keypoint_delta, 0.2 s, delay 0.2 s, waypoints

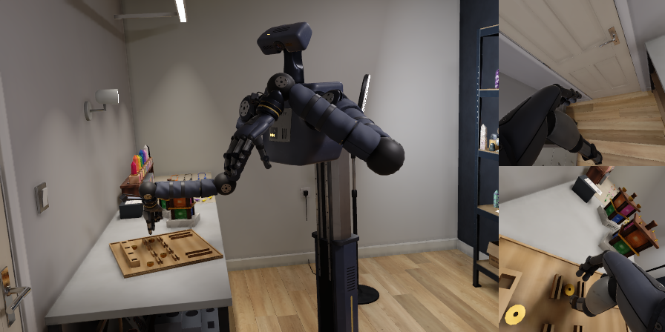R -458 560 1937, 0 100 2, -13 -2 99, 34, tips 15 22 124, 24 72 125, 6 72 125, -10 40 65, -21 39 59. L -14 190 1162, 0 100 0, 84 0 54, 96, tips 15 12 123, 21 -106 124, 4 -106 125, -13 -107 122, -28 -104 102. Base. Camera 625, -1 16 99, 100 6 0

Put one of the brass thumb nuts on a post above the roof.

R500504498501500496499500504t500500500i500500500r500500500l501500498 L500500500 B500500500
